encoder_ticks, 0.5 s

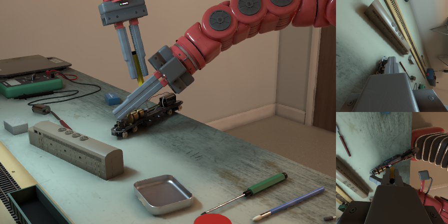R joints 55 35 -31 -11 32 -20 92, 581 -239 953, -9 22 -97, -96 22 15, 10. L joints -29 9 -9 15 -47 -13 110, 653 -186 899, 79 -22 -57, 44 -45 78, 0. Torso joints 830. Camera 991 447 1140, -54 -78 -32, -82 58 -3
2671,2449,1696,1918,2408,1820,3089,10,1721,2149,1941,2216,1508,1904,3300,0,830

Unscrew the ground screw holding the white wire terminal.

2669,2445,1700,1919,2396,1820,3081,1,1722,2150,1941,2215,1509,1904,3301,0,829
